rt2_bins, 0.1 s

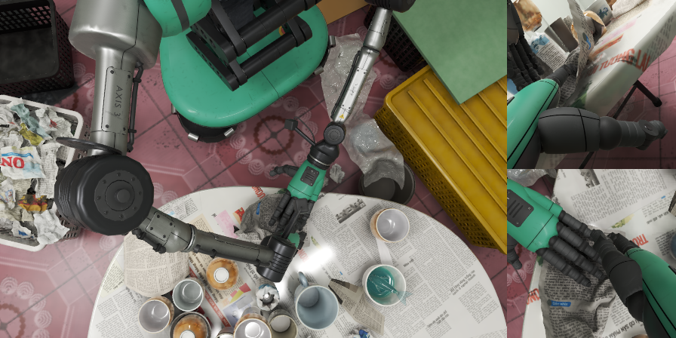R 510 -259 460, -61 -15 -78, 66 45 -60, 29, tips 55 104 75, 27 143 97, 4 153 102, -18 145 98, -40 123 85. L 494 -174 347, 17 -40 -90, -39 81 -43, 96, tips 83 -9 103, 27 -143 97, 4 -153 102, -17 -144 99, -40 -123 85. Camera 495 -291 1375, -12 9 -99, 58 81 0

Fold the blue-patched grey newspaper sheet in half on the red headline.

0 128 127 128 128 128 123 177 128 128 128 128 128 128 128 128 128 128 128 128 128 128 128 128 128 128 128 128 128 0 128 128 128 128 128 128 128 128 128 128 128 128 128 128 128
